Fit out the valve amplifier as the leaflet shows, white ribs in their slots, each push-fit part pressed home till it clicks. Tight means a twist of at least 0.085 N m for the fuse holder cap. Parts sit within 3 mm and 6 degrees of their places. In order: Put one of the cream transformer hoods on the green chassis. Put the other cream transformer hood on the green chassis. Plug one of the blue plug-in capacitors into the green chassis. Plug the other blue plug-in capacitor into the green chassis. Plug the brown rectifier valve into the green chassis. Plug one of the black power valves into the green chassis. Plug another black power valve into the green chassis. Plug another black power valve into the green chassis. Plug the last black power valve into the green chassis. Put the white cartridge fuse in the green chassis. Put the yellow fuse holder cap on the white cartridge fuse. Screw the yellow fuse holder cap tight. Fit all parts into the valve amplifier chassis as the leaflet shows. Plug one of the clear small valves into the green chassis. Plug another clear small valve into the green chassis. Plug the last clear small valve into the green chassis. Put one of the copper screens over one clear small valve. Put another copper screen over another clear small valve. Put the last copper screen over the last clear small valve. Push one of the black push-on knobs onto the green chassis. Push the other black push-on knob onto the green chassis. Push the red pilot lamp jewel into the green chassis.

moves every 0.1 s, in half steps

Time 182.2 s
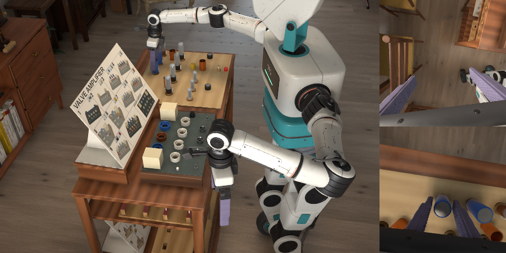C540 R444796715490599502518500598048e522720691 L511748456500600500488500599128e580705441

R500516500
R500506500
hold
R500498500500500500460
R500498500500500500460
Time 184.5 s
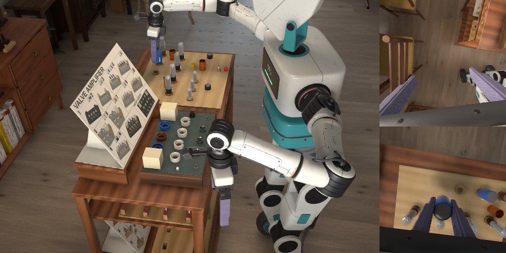C540 R448772697489599503518499598035e530710699 L511748456500600500488500599128e580705441

R525486392e503486500
R524490391
R522490392
R522490392
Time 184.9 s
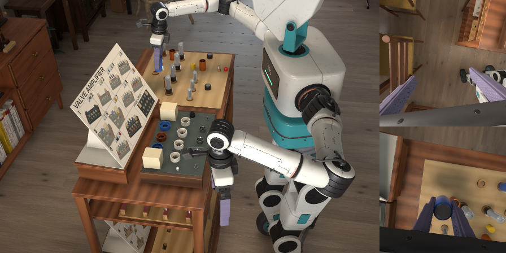C540 R453768671489599503518499598035e530708698 L511748456500600500488500599128e580705441

R520490393
R518490393
R515490389e463486465
R514490390e463482460
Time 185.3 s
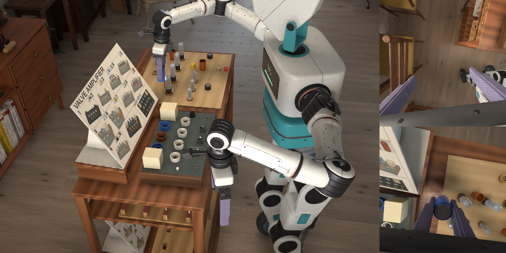C540 R457766648489599503518499598035e523706692 L511748456500600500488500599128e580705441

R509490391e460480453
R507488391
R504488390
R502490391
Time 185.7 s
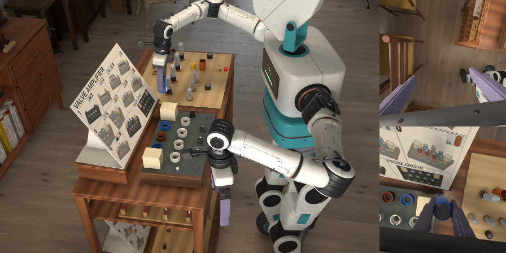C540 R459764624490599503518499598035e513702680 L511748456500600500488500599128e580705441

R499490391
R497488390e462484417
R494488390e467484414
R492488391e471490410
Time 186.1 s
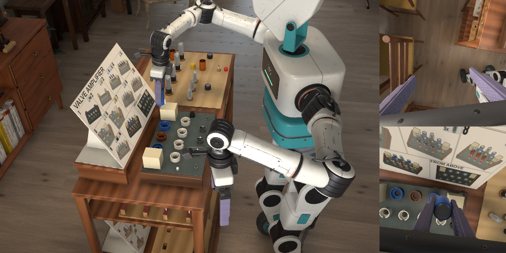C540 R458761600490599503518499598035e505699662 L511748456500600500488500599128e580705441

R490492392e477492404
R490498392
R490508395
R490532402
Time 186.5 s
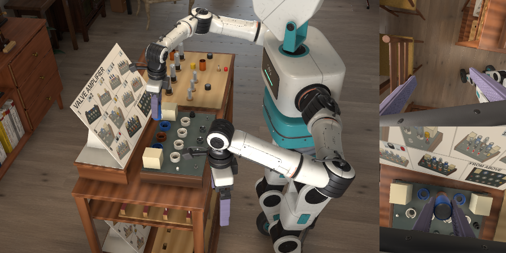C540 R456761576490599503518499598035e501699639 L511748456500600500488500599128e580705441

R492552415
R494566443
R497568468
R498554487e500522493
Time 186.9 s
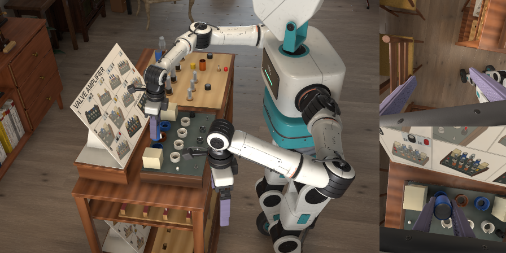C540 R455774563490599503518499598035e500707626 L511748456500600500488500599128e580705441

R498536497
R498516501
hold
hold
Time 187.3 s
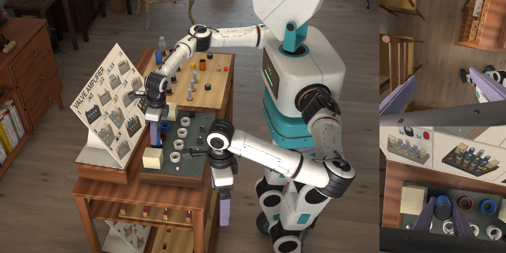C540 R455779562490599502518500598035e500708626 L511748456500600500488500599128e580705441

hold
R502506499
R502514499
R500522500
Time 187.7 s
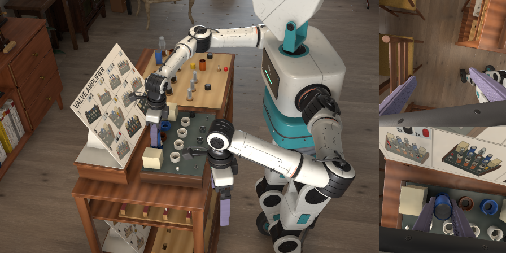C540 R455781562490599502518500598035e500709626 L511748456500600500488500599128e580705441

R500522500
R501520502
R501518502
R498520501
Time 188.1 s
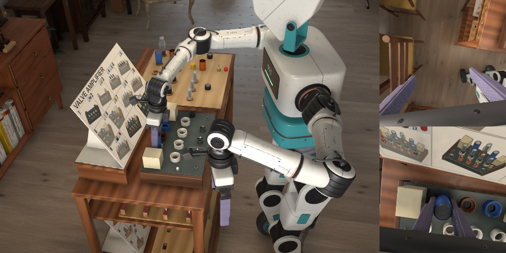C540 R455785562489599502518500598035e500711626 L511748456500600500488500599128e580705441

R498526501
R498534501
R498536501
R498532501
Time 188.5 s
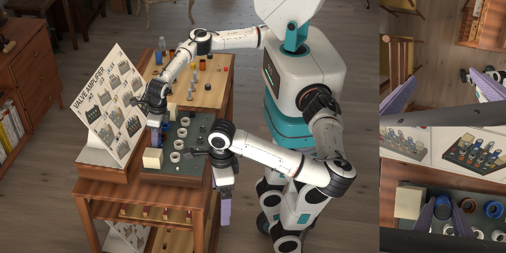C540 R455786562489599502518500598035e500712625 L511748457500600500488500599128e580705441

hold
hold
R498518501
R498508501
R498500501
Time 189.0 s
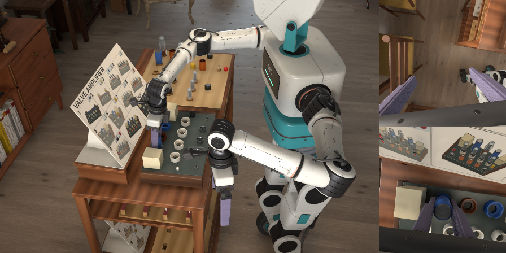C540 R455786562489599502518500598035e500712626 L511748456500600500488500599128e580705441

R498496501
R498494501
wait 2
R500498500500500500511
hold
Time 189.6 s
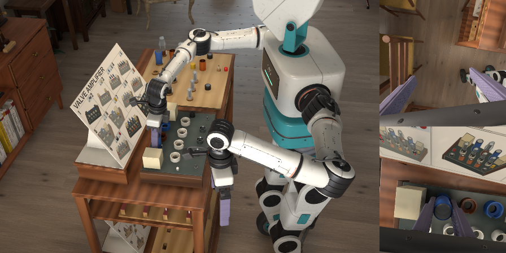C540 R455786562490599502518500598035e500712626 L511748456500600500488500599128e580705441

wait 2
R501502502
hold
R500502500
hold
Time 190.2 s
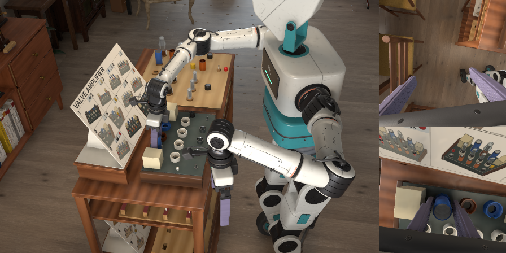C540 R455786563489599502518500598046e500712626 L511748456500600500488500599128e580705441

hold
hold
R500480500e502482503
R500456500
R501428502
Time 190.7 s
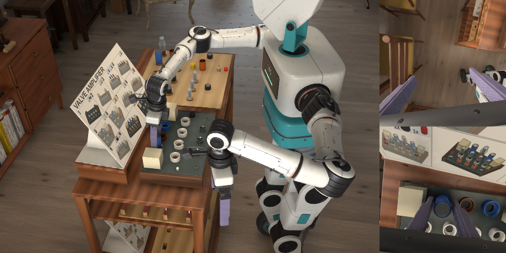C540 R455781562489599502518500598046e500709626 L511748456500600500488500599128e580705441

R502412506
R502406520
R503412539500500500500e505452535
R506432564501500502500e505458563
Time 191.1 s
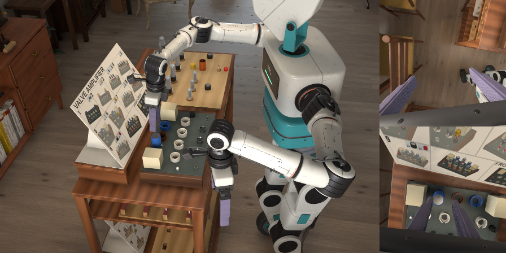C540 R456762567489599502518500598046e501700630 L511748456500600500488500599128e580705441

R508454585501500502500e506474586
R508480599501500502500e509490601
R510498605501500502500e514500605
R510510605501500502500e521506603
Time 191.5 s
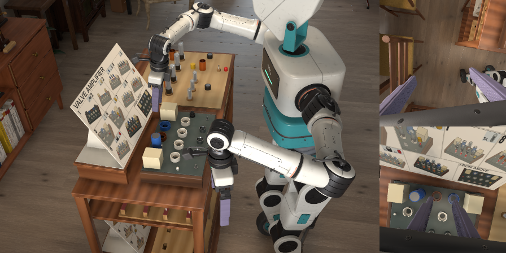C540 R458756587487599502518500598046e503696651 L511748456500600500488500599128e580705441

R508516606502500503500e526508597
R507520605502500503500e532514595
R509518604501500502503e536514587
R507518605501502502500e541516583
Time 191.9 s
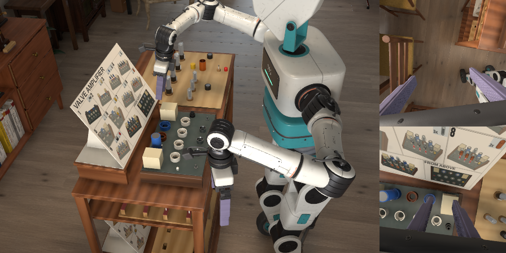C540 R460760610484599502518501598046e510699672 L511748456500600500488500599128e580705441

R506518606502500503500e545518578
R503518605502500503500e548518572
R501518607e550520565
R498518606502500503500e555518562
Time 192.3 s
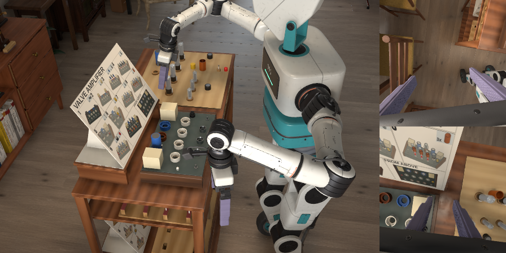C540 R460764633482598503518500598049e520703689 L511748456500600500488500599128e580705441

R497518604e557518558
R494516604501500504500e553518548
R494518607e551520542
R491520606502500503500e550518536
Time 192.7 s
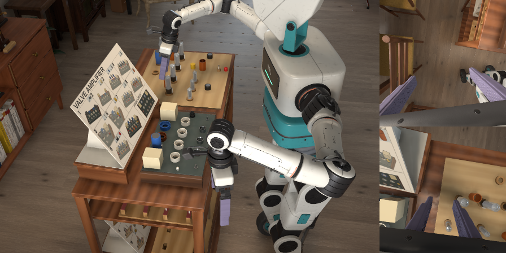C540 R460767653479598503518501598049e533707700 L511748456500600500488500599128e580705441

R488518606503502505500e545514530
R486516605
R486516605501500504500
R483516605501500504500
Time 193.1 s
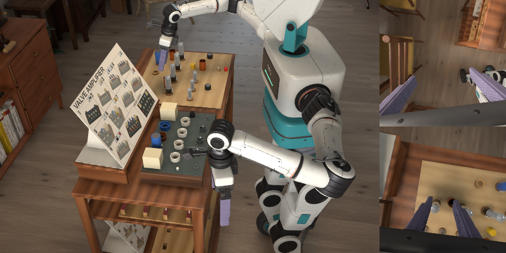C540 R457771679476597504518501598049e542711706 L511748456500600500488500599128e580705441

R483516605502500503500
R480516604502500503500
R479518603502500506500
R480518604
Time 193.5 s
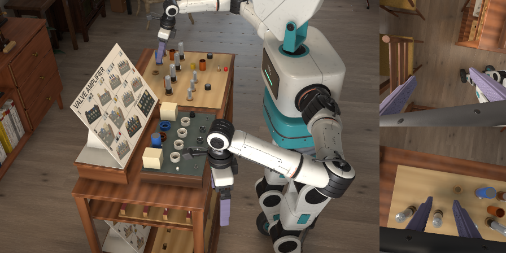C540 R452775702473596504518501598049e545713707 L511748456500600500488500599128e580705441

R480516604502502503500e494498495
R479514603502500503500e484496491
R480514597502500506500
R483516587
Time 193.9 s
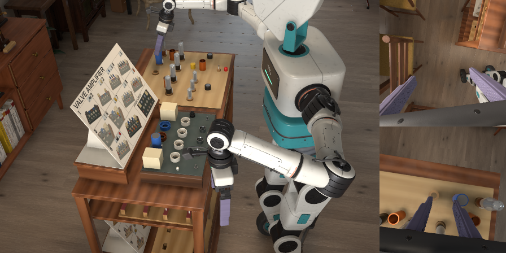C540 R448779724471596505518501598049e541713706 L511748456500600500488500599128e580705441

R484516572
R489516547
R494516526
R498510511
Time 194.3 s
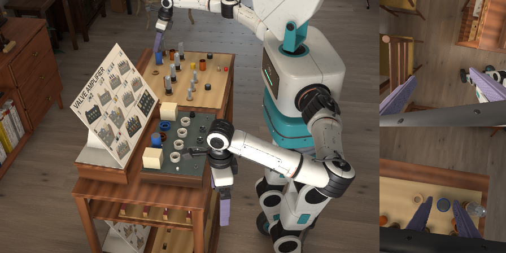C540 R446782736470595505518501598049e535715702 L511748456500600500488500599128e580705441

R500504503501500502500
hold
R500500500
R500504500
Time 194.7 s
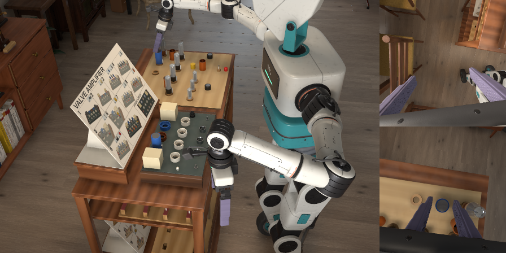C540 R446783736470595505518500598049e535715702 L511748456500600500488500599128e580705441

R500526500
R501550502
R501558502
R500552500
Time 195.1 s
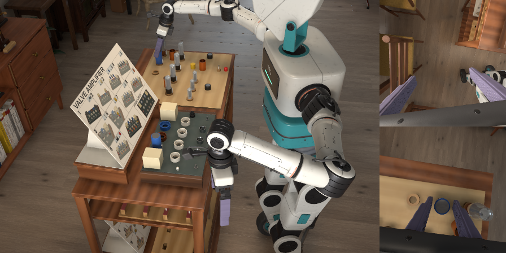C540 R447791736470595505518500598049e535718702 L511748456500600500488500599128e580705441

R499538498
R500528500
R500514500
hold
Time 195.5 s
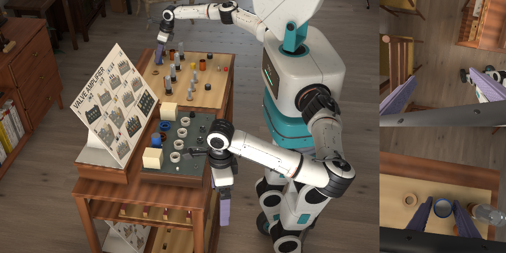C540 R446798736470595505518500598049e534721701 L511748456500600500488500599128e580705441

R500500500
R501500502500500500460
R500500500500500500460
R500500500500500500460
hold
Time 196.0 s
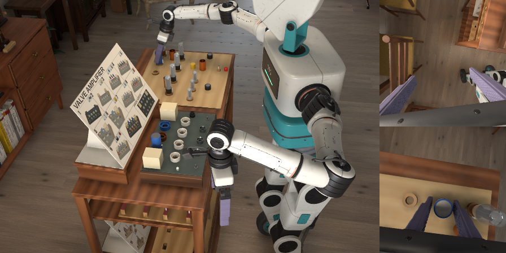C540 R446798736470595505518500598043e534721701 L511748456500600500488500599128e580705441

R500500500500500500460
R500500500500500500490
R500500500500500500490
R500500500500500500490
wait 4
R500480500
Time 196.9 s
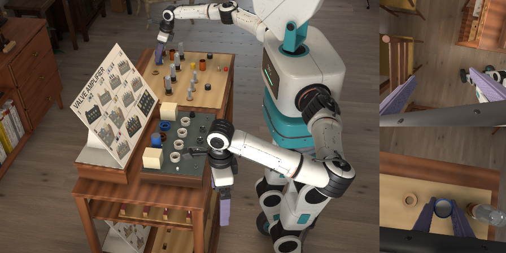C540 R446798736470595505518500598035e534721701 L511748456500600500488500599128e580705441

R500456497
R503434481e522468514 Le500502500
R504422461
R507428437
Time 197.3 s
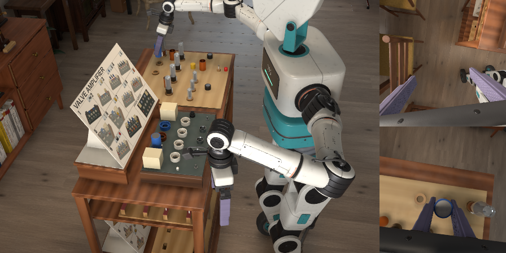C540 R447785732469595506518500598035e538715704 L511748456500600500488500599128e580705441

R509442418
R510458405500500500500
R509468398
R509476394
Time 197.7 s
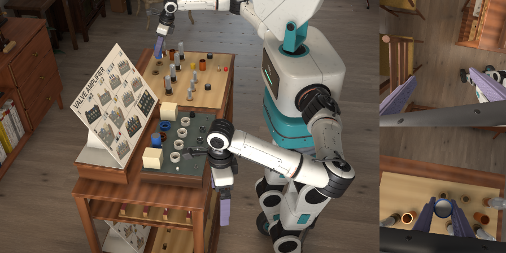C540 R449775712469595506519499598035e545713707 L511748456500600500488500599128e580705441

R512482394
R512486394e495488496
R509484394
R509484394
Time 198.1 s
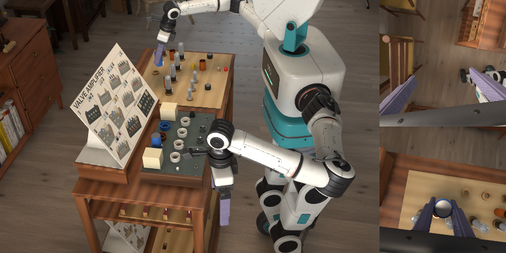C540 R451771690469595506519500598035e544711707 L511748457500600500488500599128e580705441

R512486394
R512486394
R510484395
R510484395e460482474
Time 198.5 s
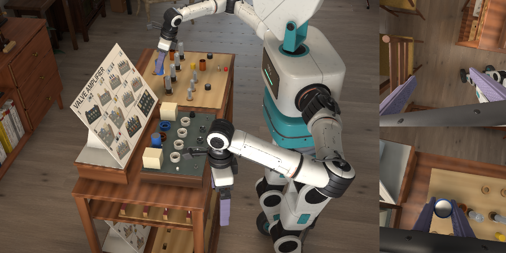C540 R454768664469595506519500598035e537709703 L511748456500600500488500599128e580705441

R510484393e455476468
R512484394
R510484395
R510484395
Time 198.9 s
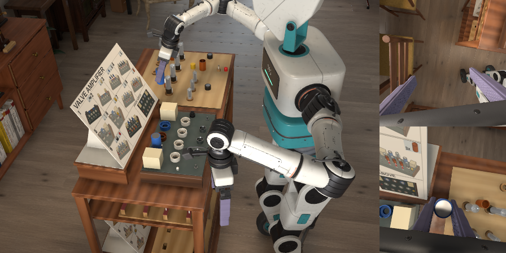C540 R456765644469595506519500598035e526705695 L511748456500600500488500599128e580705441

R512484394
R512486394e449480441
R512488394e451476434
R510494395e454482430
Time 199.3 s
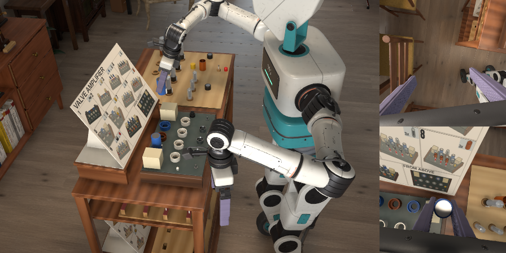C540 R458761618470595506519499598035e515701682 L511748456500600500488500599128e580705441

R508506397e456490426
R510528405
R508548421
R505562448
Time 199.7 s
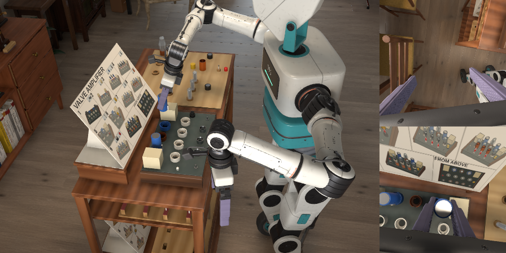C540 R460769599470595506519499598035e506701666 L511748456500600500488500599128e580705441

R503564469
R501550487
R500532497
R502516499
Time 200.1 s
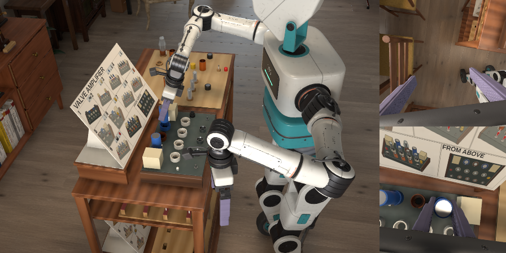C540 R460779596470595506518500598035e504707663 L511748456500600500488500599128e580705441

hold
R500500500
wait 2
R500506500
R500514500
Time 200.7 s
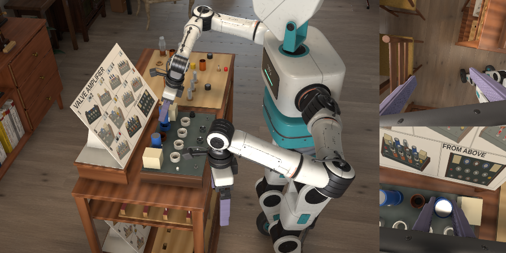C540 R460779596470595506518500598035e504707663 L511748456500600500488500599128e580705441

R500522500
R500524500e499504498
R500520500
R500516500
